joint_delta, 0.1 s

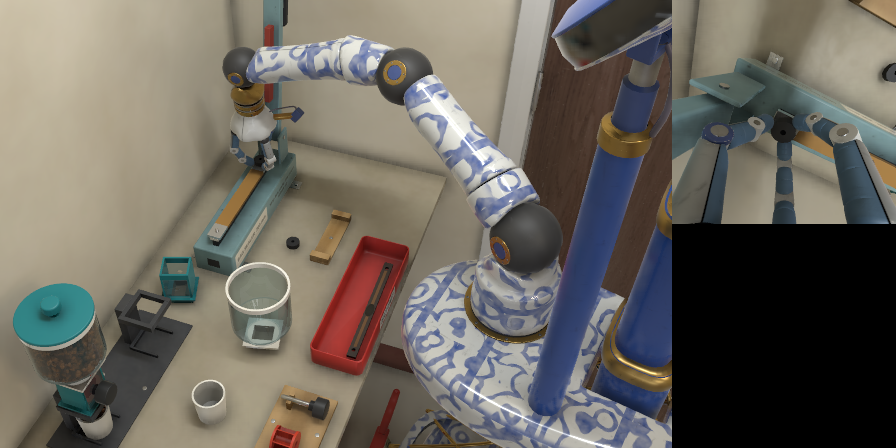R joints 28 63 45 58 -49 73 -83, 669 -117 888, 2 -13 -99, -10 99 -13, 25, tips 0 -22 147, 18 9 147, -17 10 148. Torso joints 515. Base. Camera -165 931 2022, 37 -60 -71, -85 -52 -1

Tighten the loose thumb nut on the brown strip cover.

R485488460499534487754483t500513494i485493491m516490490 B500500500
